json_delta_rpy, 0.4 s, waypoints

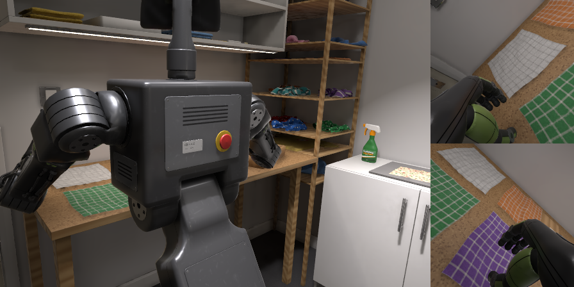R 436 -258 124, 0 1 -100, 100 8 0, 46, tips 15 17 124, 21 77 125, 4 79 125, -12 77 122, -27 79 109. L 589 107 124, 1 0 -100, -98 18 -1, 46, tips 15 -17 124, 21 -78 126, 4 -79 125, -12 -77 122, -27 -79 109. Base. Camera -555 401 453, 73 -64 -22, -65 -76 3

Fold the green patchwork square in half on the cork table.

{"right": {"position": {"x": 62.7, "y": 61.6, "z": -5.5}, "rotation": {"roll": -0.1, "pitch": -0.2, "yaw": 1.9}, "grip": 0.23, "thumb": {"thumb_x": 0.5, "thumb_y": 13.0, "thumb_z": -2.0}, "index": {"index_x": 0.0, "index_y": -7.8, "index_z": -1.3}, "middle": {"middle_x": 0.0, "middle_y": -3.9, "middle_z": -0.5}, "ring": {"ring_x": 0.0, "ring_y": -0.6, "ring_z": 0.0}, "little": {"little_x": 0.0, "little_y": -1.4, "little_z": 0.0}}, "left": {"position": {"x": 1.9, "y": -0.5, "z": -5.2}, "rotation": {"roll": 0.0, "pitch": 0.1, "yaw": 0.5}, "grip": 0.40, "thumb": {"thumb_x": 0.0, "thumb_y": -5.8, "thumb_z": -1.0}, "index": {"index_x": 0.0, "index_y": 4.6, "index_z": -0.5}, "middle": {"middle_x": 0.0, "middle_y": 4.7, "middle_z": -0.1}, "ring": {"ring_x": 0.0, "ring_y": 1.6, "ring_z": 0.0}, "little": {"little_x": 0.0, "little_y": 1.4, "little_z": 0.0}}, "base": {"forward": 0.1, "left": -0.2, "turn_left": 0.0}}
